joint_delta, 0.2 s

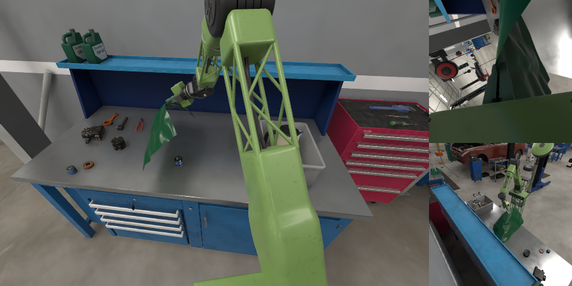R joints -10 37 102 93 46 -40, 927 321 392, 36 79 -50, -21 -45 -87, 2. Torso joints 803. Base. Camera 25 184 854, 76 -10 -64, -13 -99 0

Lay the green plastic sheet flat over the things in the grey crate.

R500500500500500500504 B484438501
